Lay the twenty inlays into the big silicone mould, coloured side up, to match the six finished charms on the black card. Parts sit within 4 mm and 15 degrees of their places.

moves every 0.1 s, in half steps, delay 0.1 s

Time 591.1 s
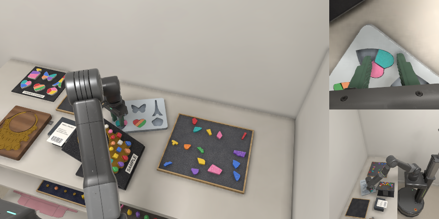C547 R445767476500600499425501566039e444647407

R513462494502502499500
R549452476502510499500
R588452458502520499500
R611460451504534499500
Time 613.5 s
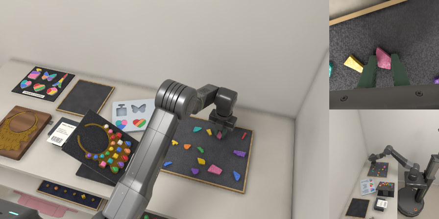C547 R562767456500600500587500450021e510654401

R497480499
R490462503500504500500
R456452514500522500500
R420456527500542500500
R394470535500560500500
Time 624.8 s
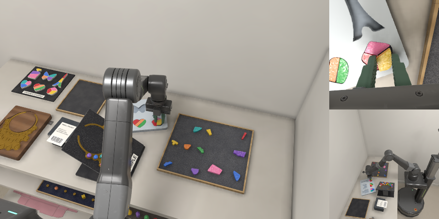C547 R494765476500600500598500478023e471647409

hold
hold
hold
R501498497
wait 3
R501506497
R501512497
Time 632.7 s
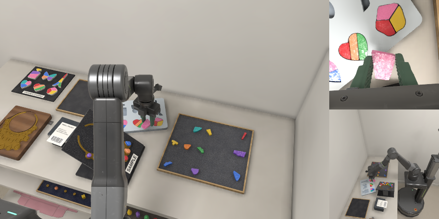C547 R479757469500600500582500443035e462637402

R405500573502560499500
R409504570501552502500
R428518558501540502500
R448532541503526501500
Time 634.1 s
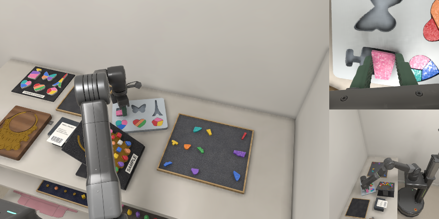C547 R450766492500600500537500407035e447656414

hold
R501498497
hold
hold
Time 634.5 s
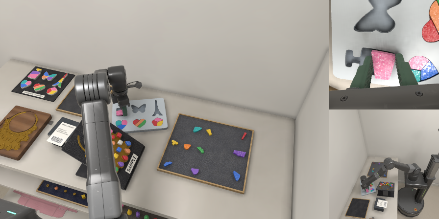C547 R451765492500600500537500407035e447656414

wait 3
R501504497
R501510497
hold
R501500497
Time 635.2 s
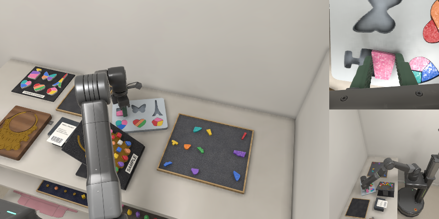C547 R451767492500600500537500407035e447656414

hold
hold
R501498497500502500510
R501498497500502500509
hold
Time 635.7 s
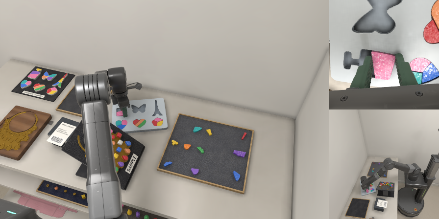C547 R451767491500600500536500407035e447656414

hold
hold
hold
hold
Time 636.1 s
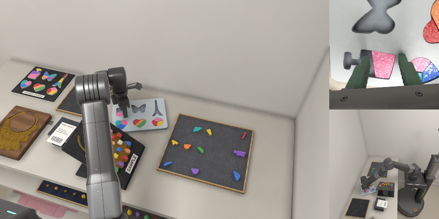C547 R451767491500600500536500407044e447656414

hold
R503478495500498500493
R512460492500492500500
R549458476500480500500
R587466456500466500500
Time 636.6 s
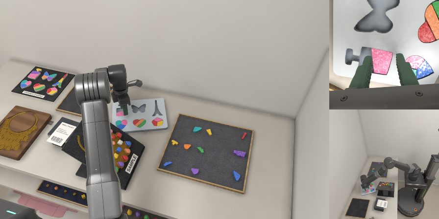C547 R451763491500600500539500408037e448654413

R611478447500452500500
R618492443500442500500
R620500442500436500500
R620498442500430500500
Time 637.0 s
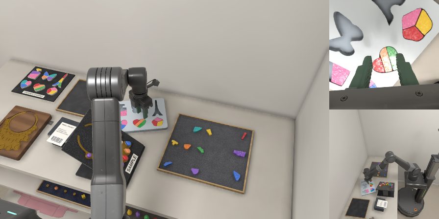C547 R474758481500600500568500426037e460644407

R622498440500426500500
R622498440499422498500
R620498442499418498500
R619498445499416498500
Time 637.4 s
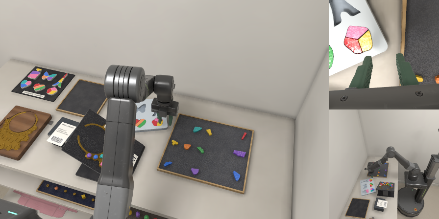C547 R504758466500600500598500481037e474639402

R620498442499418498500
R620498442500418500500
R620498442500418500500
R618500443499420498500
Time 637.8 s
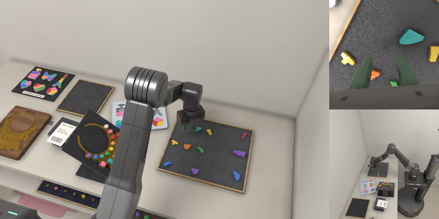C547 R527758455499600500594501535037e489638397

R618498443499426498500
R618498443499430498500
R618498443501436497500
R615498444500444500500
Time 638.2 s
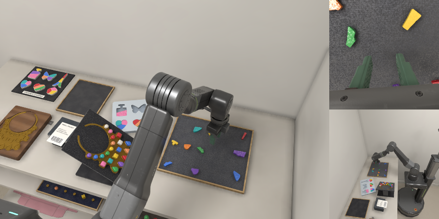C547 R558758441500600500554500584037e505640392

R600500450500456500500
R579504459499466498500
R552506473499480498500
R527508485499490498500
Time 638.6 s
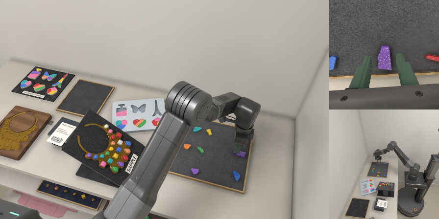C547 R578759431500600500526500596037e517645387

R510504493
R501500497
hold
hold
hold
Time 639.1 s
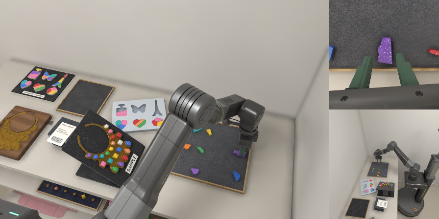C547 R581760430500600500524500597037e520647387

hold
R494498500
hold
hold
hold
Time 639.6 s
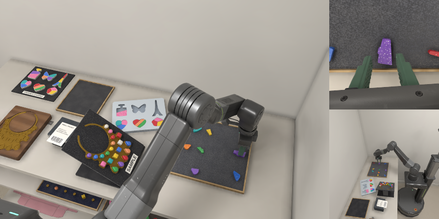C547 R580760431500600500524500597037e520646387

R497506499
R497514499
R497522499
R500526500
R500522500
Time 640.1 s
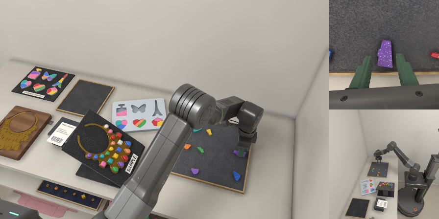C547 R580764431500600500524500597037e520648388

R497514499
hold
hold
R497498499502500499484
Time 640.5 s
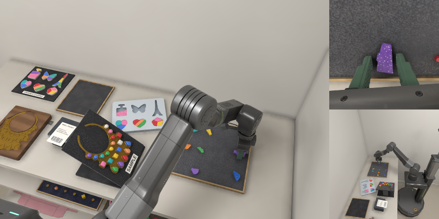C547 R580767431500600500524500597037e521650389

hold
hold
hold
R497498499500500500495
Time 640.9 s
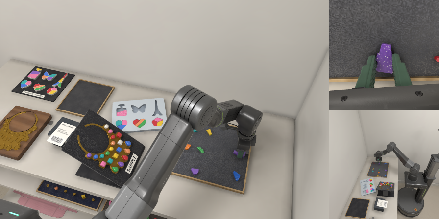C547 R580767431500600500524500597024e521650389

hold
hold
R497478499500502500500
R490460503500506500500
R458452519500518500500
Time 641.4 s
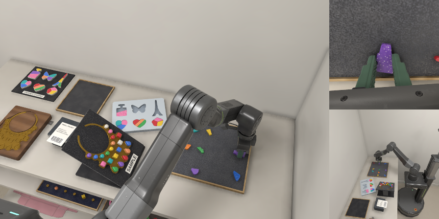C547 R580767431500600500524500597024e521649388

R420456539500530500500
R394470551500542500500
R384488557498552501500
R382498557498558501500
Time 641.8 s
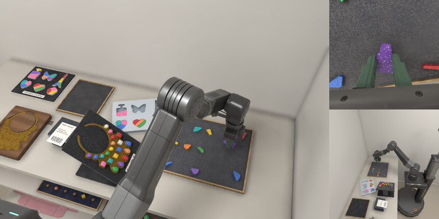C547 R565757438500600500545500589024e510641390

R382500557500562500500
R382498557503568501500
R382498557503572501500
R382498557500574500500
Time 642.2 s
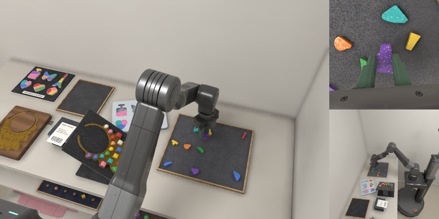C547 R539757451500600500581500559024e496639395

R382500557500576500500
R384500557501578502500
R384498557501578502500
R384498557500576500500
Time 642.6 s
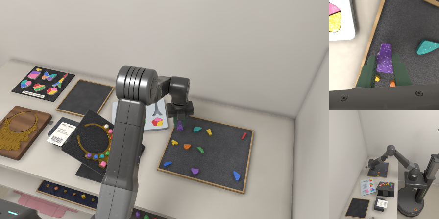C547 R517757463501600500599499513024e481639401

R382498557500576500500
R384498557503574501500
R384498557503570501500
R384498557500566500500
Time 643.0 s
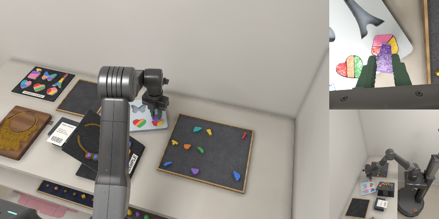C547 R487757477501600499587499450024e467643406

R384500557500562500500
R385500556503556501500
R389504553503548501500
R409518545501536502500
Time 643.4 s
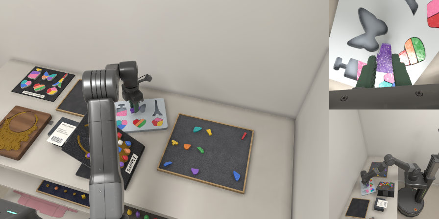C547 R464757489501600499558499419024e453651412

R433530533501526502500
R465532517
R490526503500504500500
R501514497
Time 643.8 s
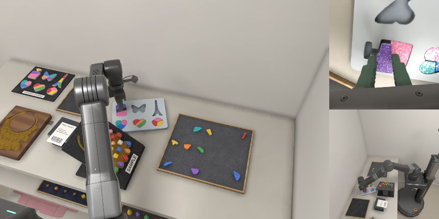C547 R446763498500600499536499407024e445661416

hold
R501498497
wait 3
R503498497
R505498496
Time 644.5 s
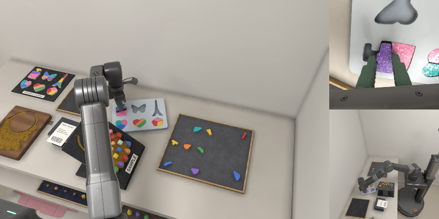C547 R446765498500600499536499407024e444662417

hold
hold
hold
R501504497
R501508497
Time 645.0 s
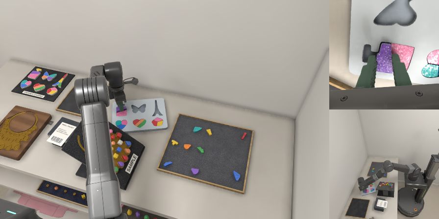C547 R446765498500600499536499407024e445662417

R501506497
hold
hold
R501498497502500499510
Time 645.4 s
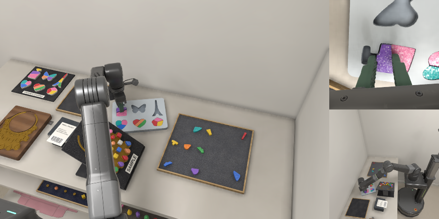C547 R446767498500600499536499407024e445663418

R501498497502500499509
hold
hold
hold
hold
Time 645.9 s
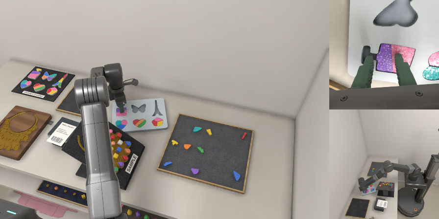C547 R446767498500600500536500407033e444662417

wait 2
R503478497
R510460491500504500500
R542458466500516500500
R574466440500526500500
R593478423501536502500
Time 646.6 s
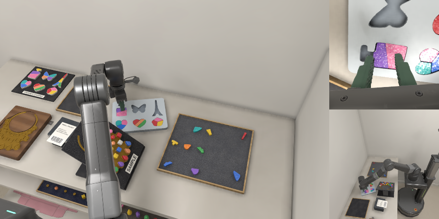C547 R448762497501600500533500406033e447656414

R600490417500544500500
R603498414500550500500
R601498414500552500500
R603498414500552500500
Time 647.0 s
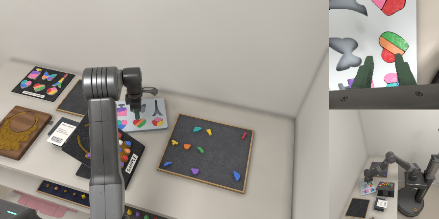C547 R471758478500600500499500400033e458642406

R602498416500550500500
R602498416497548499500
R598500417497544499500
R586502427500534500500
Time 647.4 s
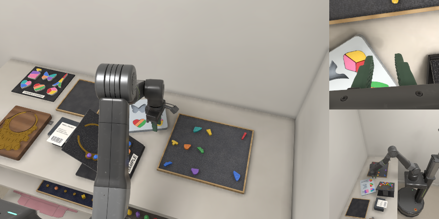C547 R494758459500600500461500408033e471634398

R570502441500522500500
R545506461499514498500
R523508480
R508506491
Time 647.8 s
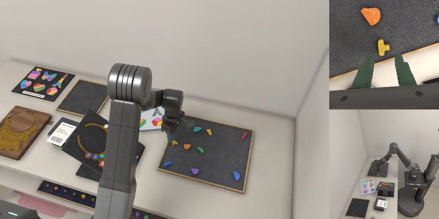C547 R510759446500600500444500417033e480631393

R503502495500500500500
hold
hold
hold
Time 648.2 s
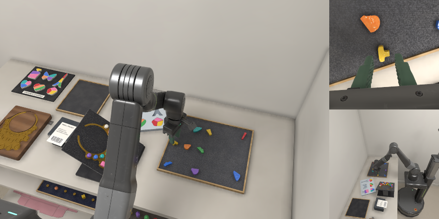C547 R511760445500600500443500418033e481631393

hold
R498498501
R496500501
R497500499
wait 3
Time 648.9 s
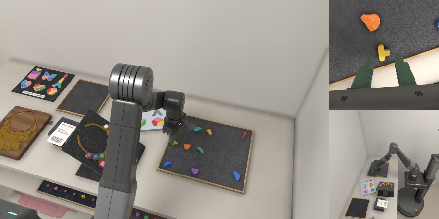C547 R511760446500600500443500418033e480631393

R499506498
R499516498
R499524498
R499528498
R499522498
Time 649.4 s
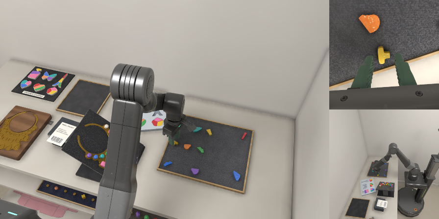C547 R511764446500600500443500418033e481633395

R499514498
hold
hold
R499498498500500500483
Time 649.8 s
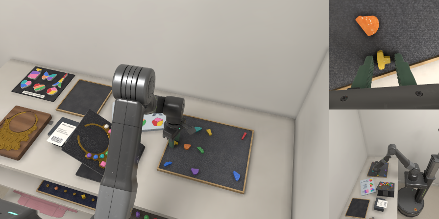C547 R511767446500600500443500418033e481635397

hold
hold
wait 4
R500498500500500500495
hold
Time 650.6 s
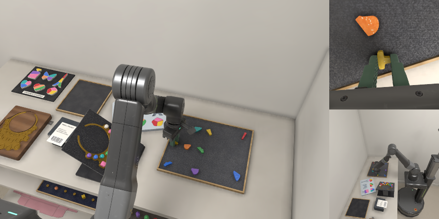C547 R511767446500600500443500418019e481635397

hold
hold
R499482498
R492464502
R468454526500492500500
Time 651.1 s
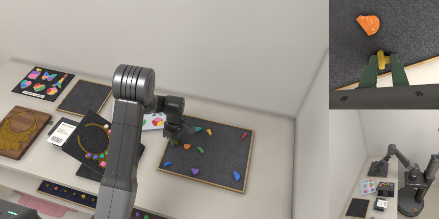C547 R511766446500600500443500418019e481635396

R439456552500484500500
R420470573500478500500
R412488580500474500500
R408498583500470500500
